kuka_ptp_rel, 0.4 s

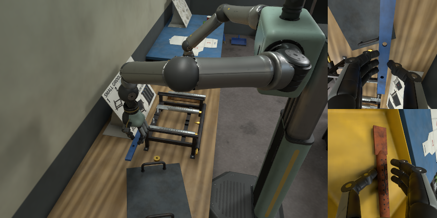R joints 79 56 -126 76 -52 -36 -141, 509 -625 31, 16 -63 -76, -27 -77 58, 32, tips 0 -22 143, 23 27 147, 0 28 146, -23 28 146. L joints 102 34 -123 83 -68 16 -42, 577 271 179, -7 0 -100, 100 -1 -7, 17, tips 0 20 144, 23 -15 146, 0 -15 146, -23 -14 146. Torso joints 813. Base. Camera 286 985 933, 18 -76 -62, -97 -23 -1

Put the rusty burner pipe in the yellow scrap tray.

R: PTP_REL {A1 1.67, A2 1.08, A3 0.28, A4 1.75, A5 -2.18, A6 -0.35, A7 0.14}
R: GRIP(50.9)
R: SET_thumb({thumb_x 0.0, thumb_y -7.5, thumb_z 0.8})
R: SET_middle({middle_x 0.0, middle_y -1.1, middle_z 0.2})
R: SET_ring({ring_x 0.0, ring_y -1.6, ring_z 0.7})
L: GRIP(2.9)
